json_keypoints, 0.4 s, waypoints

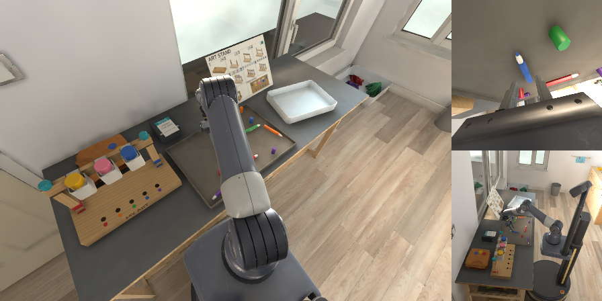R 524 -157 58, -57 6 -82, -10 -100 0, 36. Base. Camera 5 115 784, 51 -31 -80, -52 -86 0
{"arm": {"points": [592.4, -164.1, 156.3, 526.7, -129.2, 58.0, 521.1, -185.3, 58.0]}, "base": [0.0, 0.0, 0.000]}

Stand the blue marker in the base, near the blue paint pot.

{"arm": {"points": [592.0, -163.5, 145.8, 526.0, -131.7, 47.6, 521.0, -181.8, 47.6]}, "base": [0.1, -0.2, 0.000]}
